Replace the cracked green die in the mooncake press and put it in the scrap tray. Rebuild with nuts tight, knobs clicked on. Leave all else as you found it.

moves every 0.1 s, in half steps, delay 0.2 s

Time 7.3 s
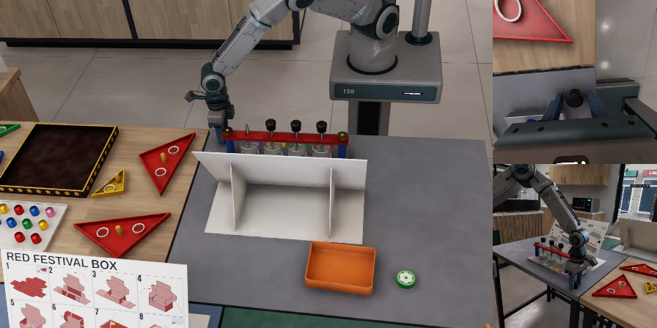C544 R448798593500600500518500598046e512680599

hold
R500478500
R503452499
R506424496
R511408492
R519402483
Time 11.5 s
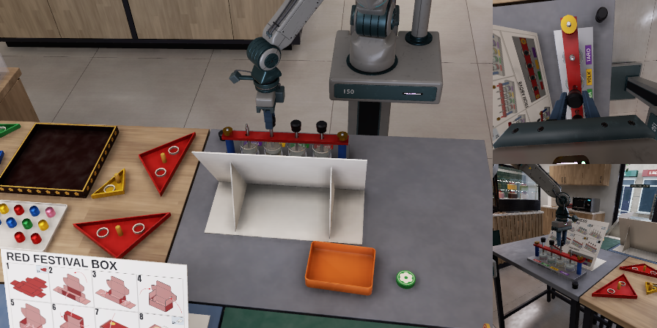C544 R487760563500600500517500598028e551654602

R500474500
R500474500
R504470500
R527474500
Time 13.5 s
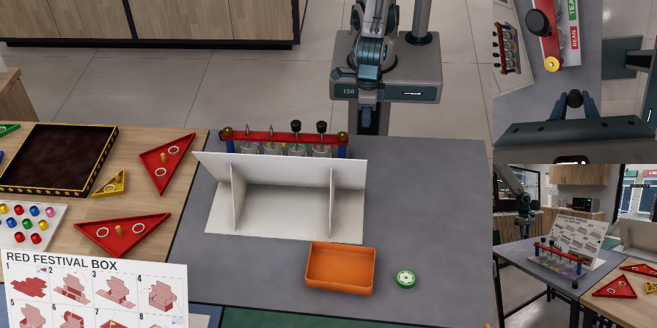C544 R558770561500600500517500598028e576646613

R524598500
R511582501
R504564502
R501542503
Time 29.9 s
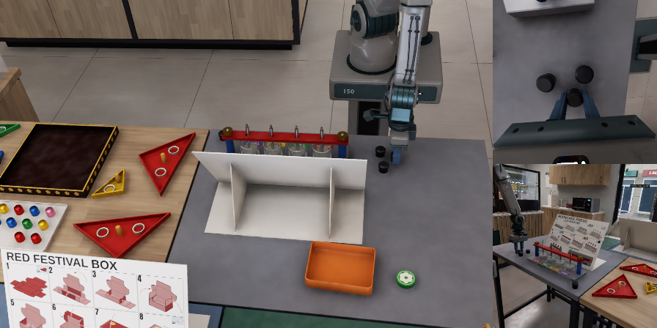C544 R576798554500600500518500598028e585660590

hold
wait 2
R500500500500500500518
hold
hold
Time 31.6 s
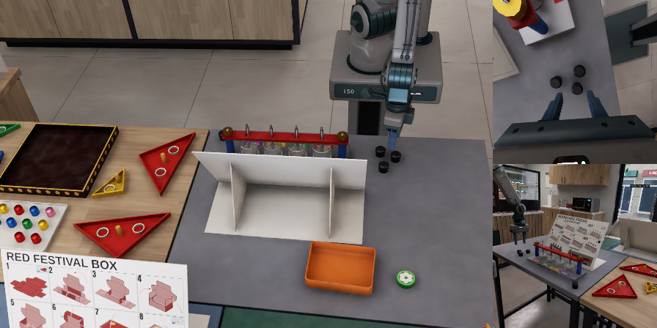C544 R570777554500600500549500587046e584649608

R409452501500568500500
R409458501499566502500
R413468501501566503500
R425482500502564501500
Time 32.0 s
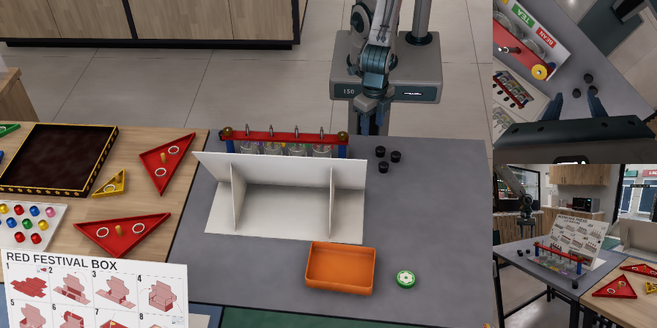C544 R552765554501600500586499552046e580647612

R445502500500550500500
R466518502499532502500
R486516502499516502500
R496506500
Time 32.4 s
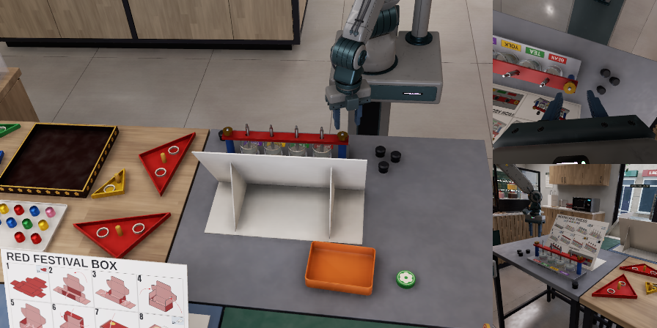C544 R538763554501600500599499512046e579649607

hold
R500500500
hold
hold
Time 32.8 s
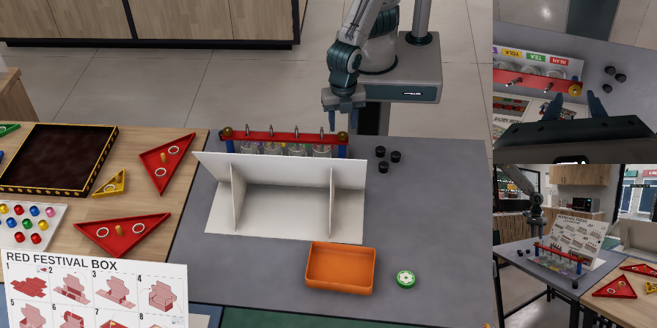C544 R537765554500600500600500508046e579649606

R500520500
R500540500
R501542498
R500532500
hold
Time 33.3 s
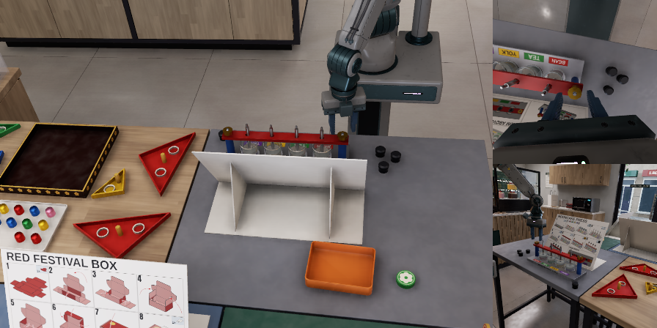C544 R537770554500600500600500508046e579652602

R500506500
hold
hold
R499498502500494500460
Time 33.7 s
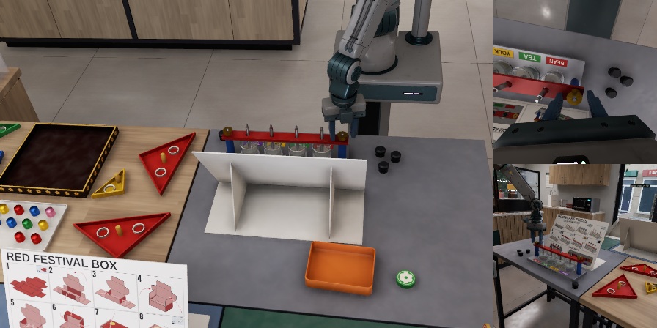C544 R537773554500600500600500508046e579653600

R499500502500462500460
R500500500500428500469
R500500500501410498500
R500500500501408498500
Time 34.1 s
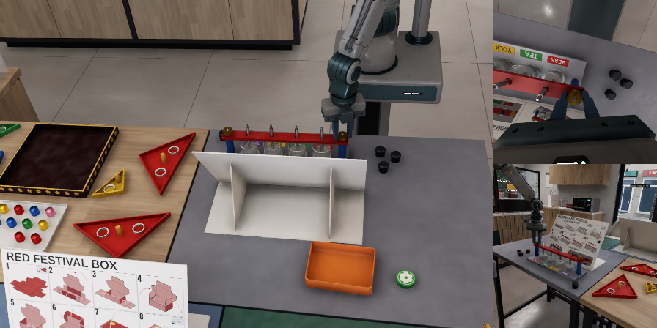C544 R537773554500600500596500527027e576652601

R502500501501408498500
R502500501501408498500
R502502501500408500500
R502502501500408500500
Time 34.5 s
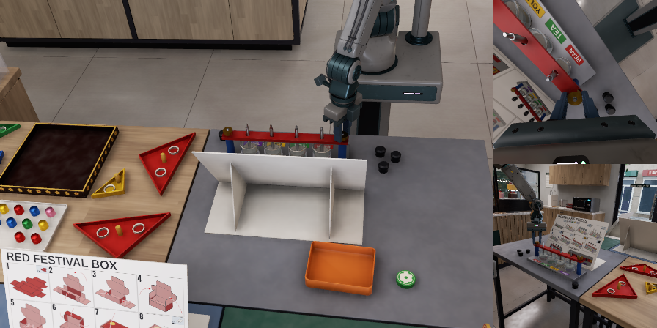C544 R537773554500600500558500582027e571651604

R500502500500406500500
R500502500500406500500
R500502500501408498500
R500502500501408498500
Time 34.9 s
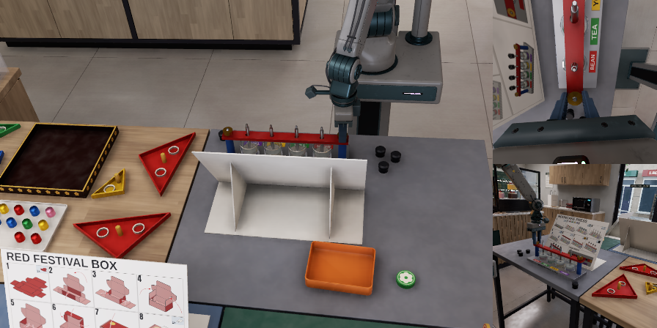C544 R537773554499600499492501600027e567650606

R500500500501408498500
R500500500500408500500
R500500500500408500500
R500502500500408500500
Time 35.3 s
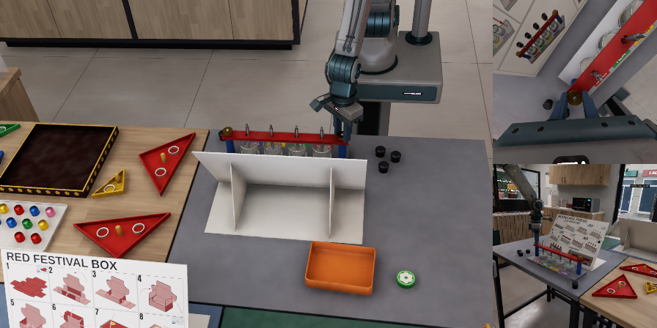C544 R537773554500600499431500572027e562649607

R502502501500408500500
R502500501501408498500
R502500501501408498500
R500500500499406497500
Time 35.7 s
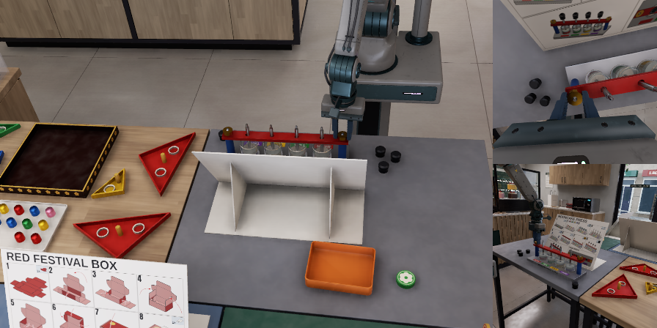C544 R537773554500600499401500512027e558649609

R500500500499406497500
R500500500498408499500
R500500500498408499500
R500500500500408500500
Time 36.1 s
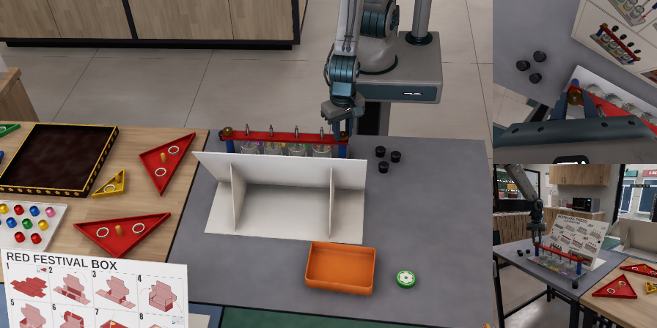C544 R537773554500600499416500445027e554649610

R500500500500408500500
R500500500501408498500
R500500500501408498500
R500500500500408500500
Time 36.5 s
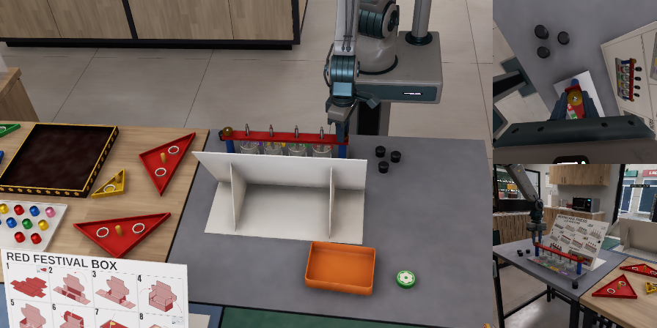C544 R537773554500600500470500405027e550650611

R500500500498408499500
R500500500498408499500
R501500498498410499500
R501500498498438499500
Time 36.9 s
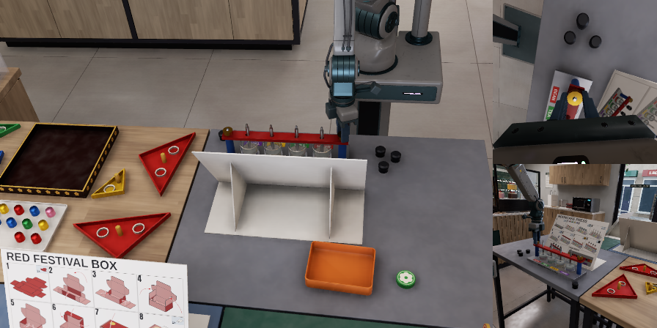C544 R537773554500600500537500407027e546650613

R501500498499474497500
hold
hold
R501502498498550499512
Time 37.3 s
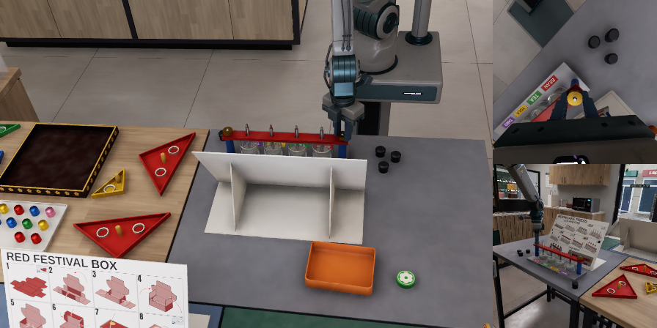C544 R537773554500600501568500427027e544651614

R503502499500600500500
R502502501500620500500
R502500501500620500500
R500500500500620500500
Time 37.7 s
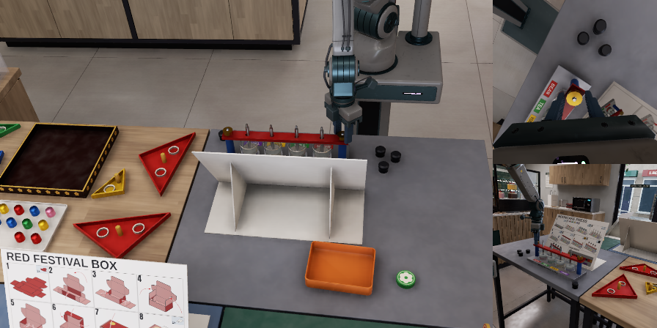C544 R537773554500600500528500404039e548650612

R500502500502620501500
R500502500502620501500
R500500500500620500500
R500498500500620500500
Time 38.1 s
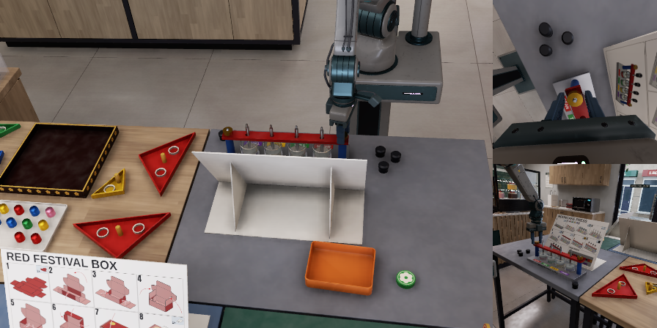C544 R537773554500600499442500418039e553650610

R499500502502620501500
R500500500503620499500
R500500500500622500500
R500500500500622500500
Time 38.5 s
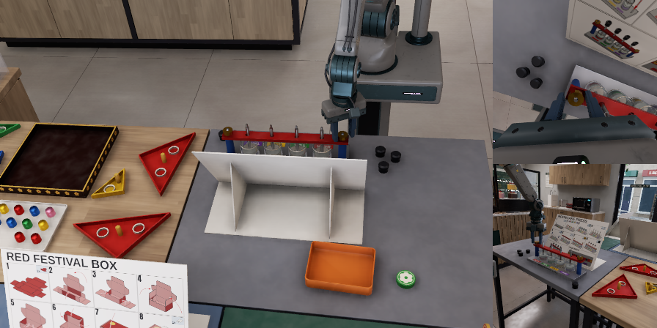C544 R538773554500600500400500494039e559649608

R500500500500620500500
R500500500500620500500
R500500500500620500500
R499500502500620500500
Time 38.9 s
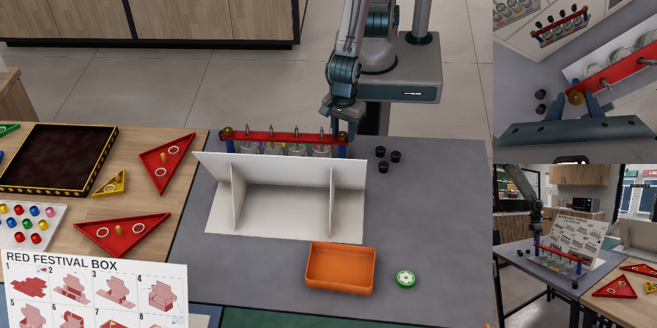C544 R538773554500600499433501575039e564650606

R500500500500620500500
R500500500500620500500
R500498500500620500500
R500498500500620500500
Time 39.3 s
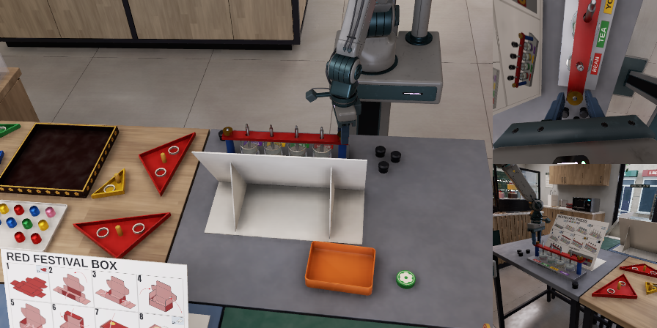C544 R538773554500600499517501599039e569650604

R498500499500620500500
R498500499500620500500
R500500500500612500500
R500500500500570500500
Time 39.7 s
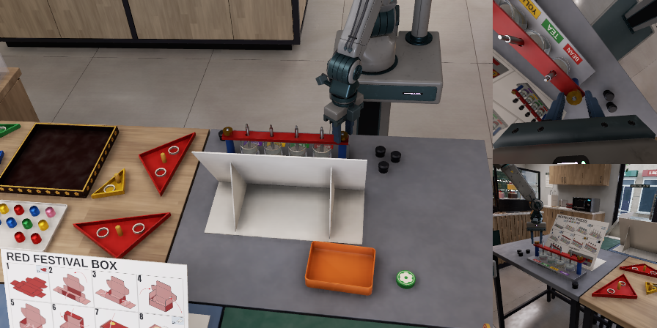C544 R537773554500600500587500549039e576652602

R500500500500526500500
hold
hold
R500500500500492500461
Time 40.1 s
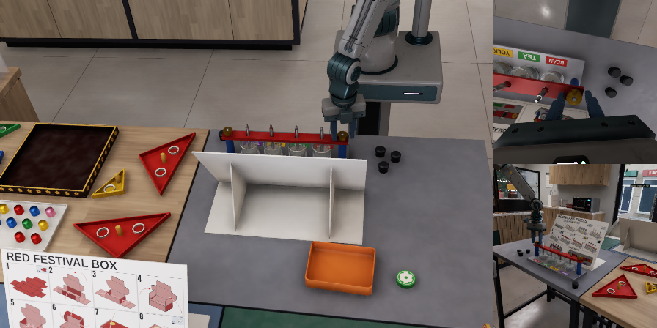C544 R537773554501600499600500508039e578652600

R500500500500462500500
R502500501500428500500
R502500501500410500500
R499500502500406500500
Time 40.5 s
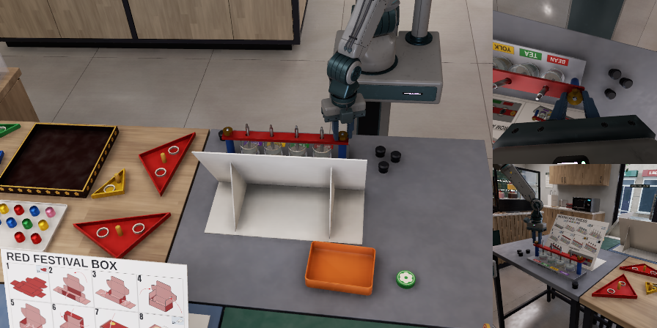C544 R537773554500600499597500526028e576652601

R499500502500406500500
R499500502500408500500
R500502500500408500500
R500502500500408500500
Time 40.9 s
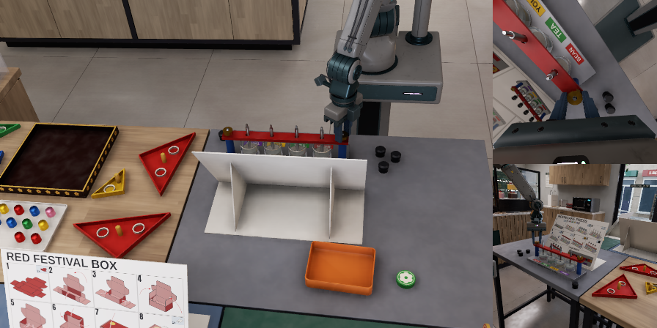C544 R537773554500600499557501582028e571650604

R500502500500408500500
R498500499500408500500
R498500499500408500500
R501500498500408500500
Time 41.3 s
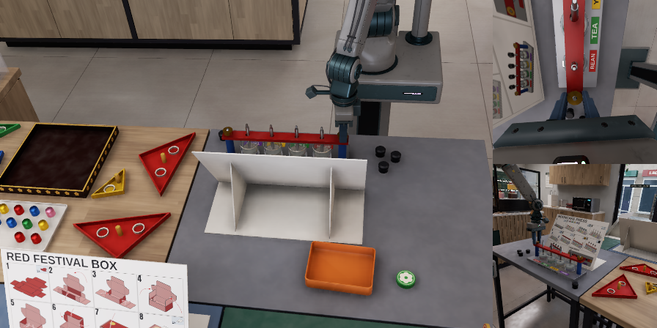C544 R537773554500600499492501600028e566650606

R501500498500408500500
R501500498500406500500
R501500498500406500500
R500500500500408500500
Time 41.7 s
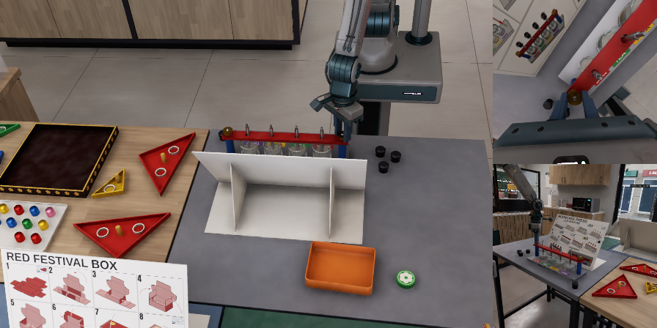C544 R537773554500600499431500572027e562649607

R500500500500408500500
R501500498501408498500
R501500498501408498500
R500500500498408499500
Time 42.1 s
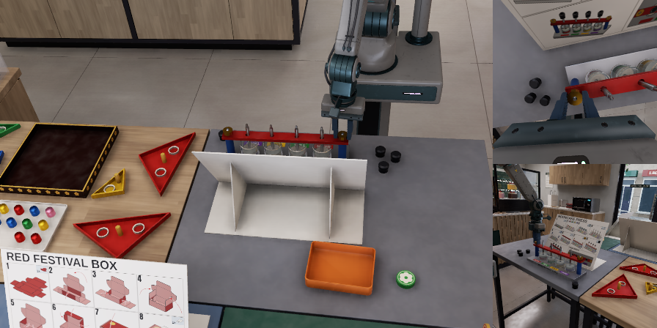C544 R537773554500600499401500511027e558649609

R502500501498406499500
R502500501500406500500
R502500501500408500500
R502502501500408500500
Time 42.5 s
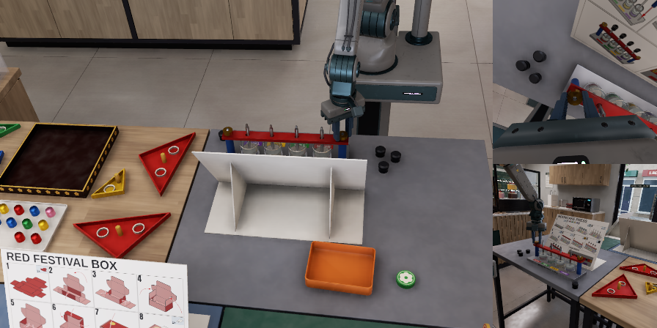C544 R537773554500600500416500445027e554649610

R502502501500408500500
R502502501498408499500
R500500500498408499500
R500500500498408499500
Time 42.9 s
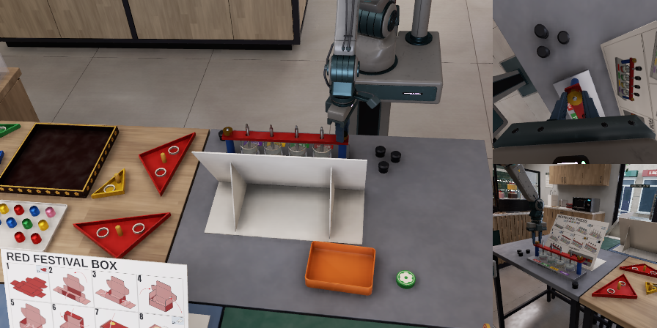C544 R537773554500600500470500405027e550650612

R500500500498408499500
R502500501498406499500
R502500501498410499500
R502500501498438499500
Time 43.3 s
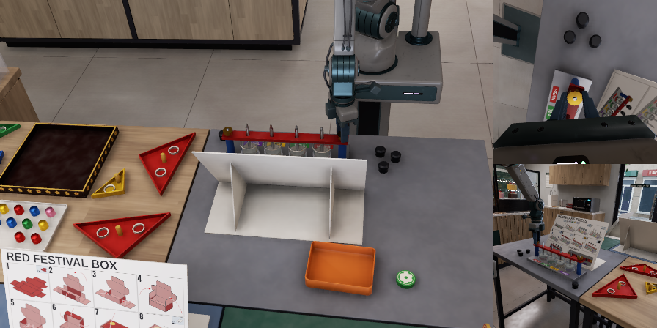C544 R537773554499600500537500407027e546650613

hold
hold
hold
R502500501500550500512
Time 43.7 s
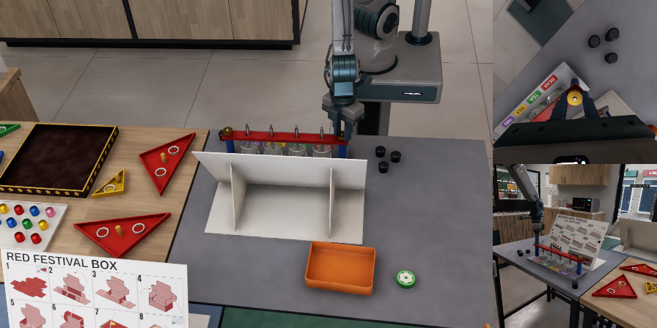C544 R537772554499600500568500427027e544651614

R502502501501600498500
R502502501501620498500
R500500500500622500500
R502498501500622500500
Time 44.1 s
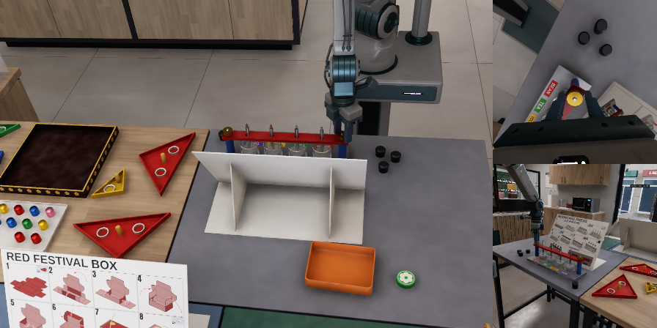C544 R537773554500600500528500404039e548650612

R503500499500620500500
R500500500502620501500
R500500500502620501500
R500500500502620501500
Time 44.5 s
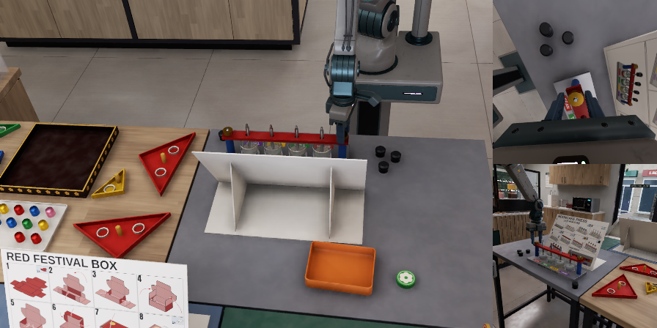C544 R537773554500600499442500418039e553649611

R500500500500620500500
R498500499500620500500
R500498500500620500500
R500500500502620501500
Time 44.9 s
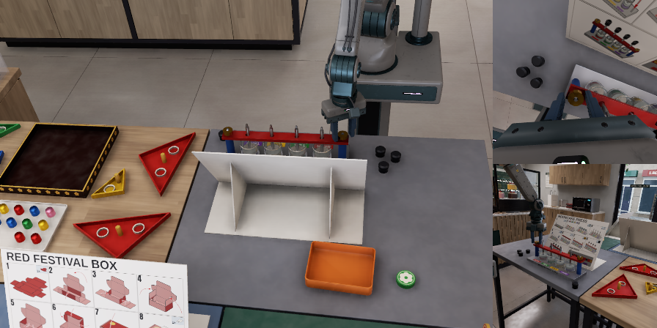C544 R537773554500600499400500494039e559649609

R500500500502620501500
R500500500500620500500
R500500500500620500500
R499500502500620500500
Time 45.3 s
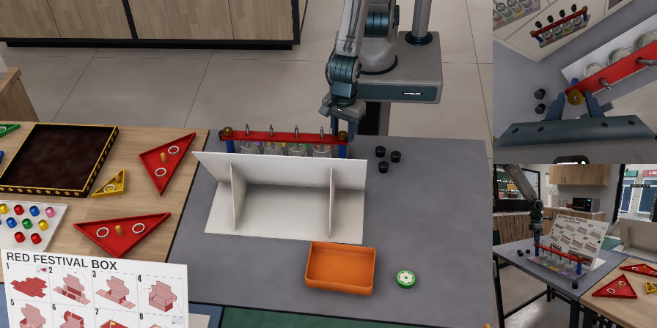C544 R537773554500600500433500574039e564649607

R498500499500620500500
R500500500500622500500
R500500500500622500500
R500500500500620500500
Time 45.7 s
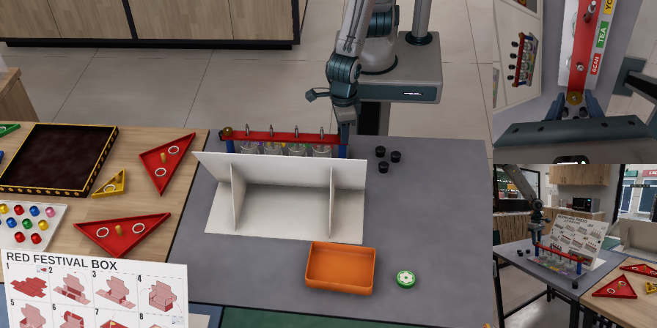C544 R537773554500600500516500599039e569650604

R500498500500620500500
R500498500500620500500
R500500500500612500500
R500500500502570501500
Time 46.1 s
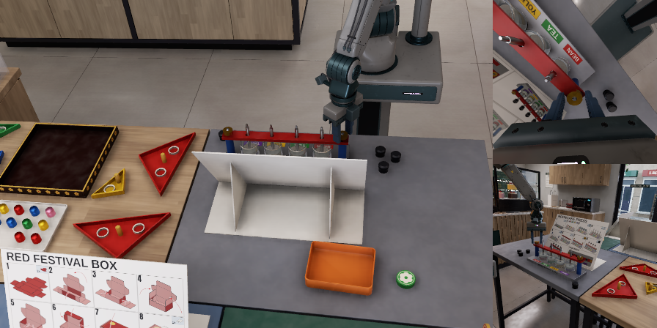C544 R537773554501600499587500548039e575651602

R500500500502526501500
hold
hold
R500500500500492500461
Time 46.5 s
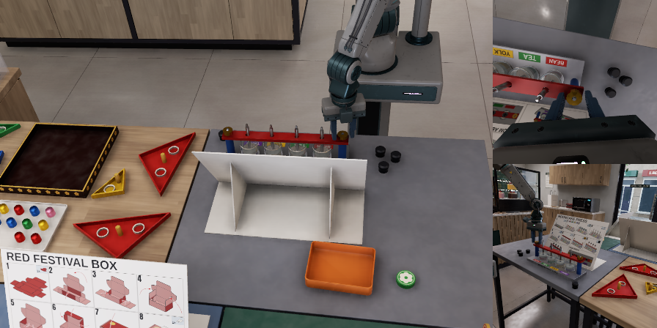C544 R538773554501600500600499507039e578652601

R500500500500460500500
R502500501500426500500
R500500500500410500500
R500500500500406500500
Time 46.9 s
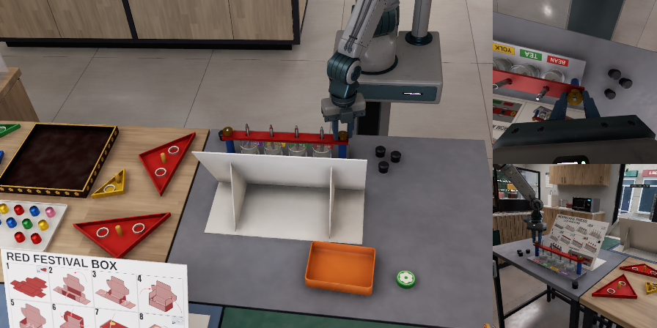C544 R537773554500600500596500527029e576652602

R500500500500406500500
R500502500500408500500
R500502500500408500500
R500502500501408498500
